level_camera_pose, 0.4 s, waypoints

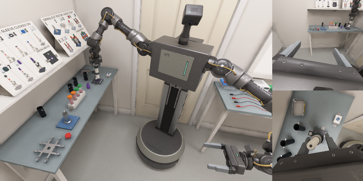R -358 646 1202, -16 91 38, 92 1 38, 50. L 350 598 320, -95 20 26, 30 20 93, 110. Base. Camera 828, 3 61 79, 100 -4 0
R411661551484591538592501538050 L588650330405520526530520593110 B500500500

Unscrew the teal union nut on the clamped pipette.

R410662551509591541598500479010 L588649330405520526530520593110
